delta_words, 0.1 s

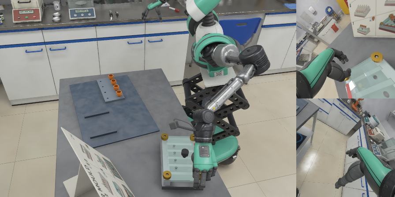R 46 638 1676, 0 100 0, -100 0 2, 96, tips 15 -12 123, 21 106 124, 4 106 125, -13 107 122, -28 104 102. L 189 770 538, 0 100 -9, 1 9 100, 27, tips 18 -32 122, 23 -75 126, 7 -74 125, -10 -40 66, -21 -39 60. Base. Camera 844, 2 61 79, 100 -3 0

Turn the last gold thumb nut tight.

R right 2 up 1 tipaway 0 L right 17 up 1 away 6 tipaway 0 open 13t496513503m500500500l500500500 B500500500
